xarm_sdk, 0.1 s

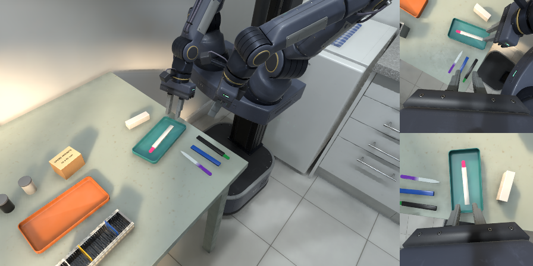R 406 15 851, 35 12 -93, 31 -95 0, 28. L 395 191 986, 17 -28 -95, -85 -52 0, 28. Camera 848 572 1516, -49 -47 -73, -73 68 5
right.set_servo_cartesian([406.3, 14.6, 851.0, -179.7, -21.7, 18.0])
right.set_gripper_position(216)
left.set_servo_cartesian([395.5, 191.2, 986.0, 179.9, -18.9, -58.6])
left.set_gripper_position(215)

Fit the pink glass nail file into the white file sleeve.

right.set_servo_cartesian([379.7, 6.8, 887.0, -179.9, -21.7, 18.1])
left.set_servo_cartesian([395.0, 191.2, 986.3, 180.0, -18.9, -58.6])
